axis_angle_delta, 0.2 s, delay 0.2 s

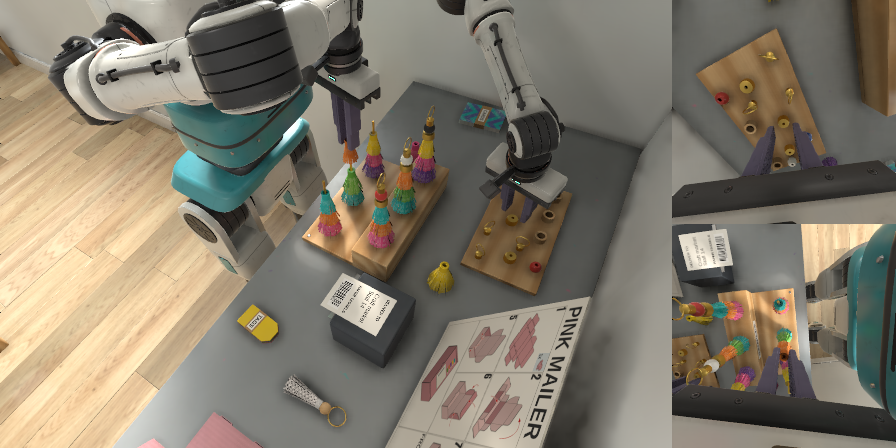R 256 41 199, 0 0 -100, -97 26 0, 16. L 583 153 52, 6 25 -97, -97 26 0, 33. Base. Camera 610 -468 773, -37 46 -81, 84 54 -8

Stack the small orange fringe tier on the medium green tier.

right position: 0.1 -0.1 -3.3; gripper: 1.5
left position: 0.0 -0.1 -2.4; rotation: -0.17 -0.77 -0.62 0.1
base: 0.0 0.0 0.0
